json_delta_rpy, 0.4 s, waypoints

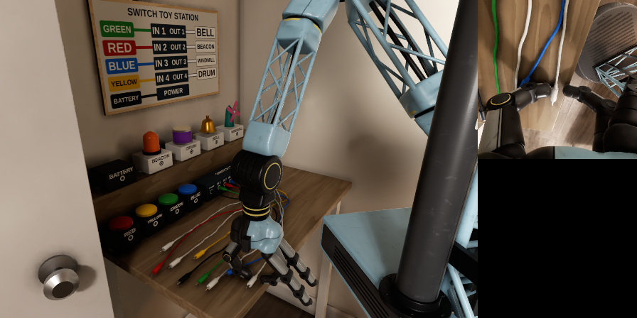R 219 360 5, -1 -2 -100, -56 -83 2, 18, tips 0 -22 159, 30 125 157, 0 19 161, -30 125 156. Base. Camera -346 504 528, 92 -17 -35, -18 -98 0

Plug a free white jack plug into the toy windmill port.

{"arm": {"position": {"x": 0.2, "y": 0.0, "z": 1.8}, "rotation": {"roll": -0.1, "pitch": 0.5, "yaw": -0.6}, "grip": 0.02, "thumb": {"thumb_x": 0.0, "thumb_y": 6.7, "thumb_z": -0.9}, "index": {"index_x": 0.0, "index_y": 0.5, "index_z": -0.5}, "middle": {"middle_x": 0.0, "middle_y": -9.5, "middle_z": -0.8}, "ring": {"ring_x": 0.0, "ring_y": -0.1, "ring_z": 0.1}}}
